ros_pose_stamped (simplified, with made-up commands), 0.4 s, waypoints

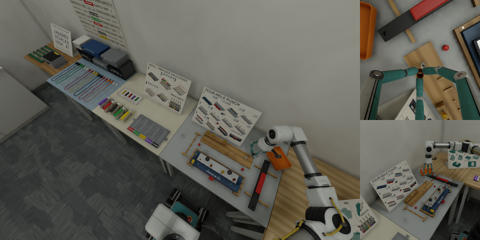R 619 -199 114, 0 0 -100, -49 87 0, 10, tips 0 -11 200, 9 6 200, -11 5 200. Base. Camera 93 30 1044, 45 29 -85, 54 -84 -1
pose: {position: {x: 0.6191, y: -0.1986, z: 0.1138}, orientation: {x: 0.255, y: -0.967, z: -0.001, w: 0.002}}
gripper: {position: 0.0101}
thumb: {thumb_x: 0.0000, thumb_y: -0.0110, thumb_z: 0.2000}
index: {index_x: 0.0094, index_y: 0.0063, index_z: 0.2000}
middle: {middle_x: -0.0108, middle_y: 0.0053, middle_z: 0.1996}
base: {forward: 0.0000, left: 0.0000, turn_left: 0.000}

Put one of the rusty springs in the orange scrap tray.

pose: {position: {x: 0.7201, y: -0.3423, z: 0.0756}, orientation: {x: 0.254, y: -0.967, z: 0.001, w: -0.001}}
gripper: {position: 0.0000}
thumb: {thumb_x: 0.0000, thumb_y: -0.0050, thumb_z: 0.1978}
index: {index_x: 0.0023, index_y: 0.0016, index_z: 0.1972}
middle: {middle_x: -0.0030, middle_y: 0.0016, middle_z: 0.1968}
base: {forward: -0.0001, left: 0.0000, turn_left: 0.000}
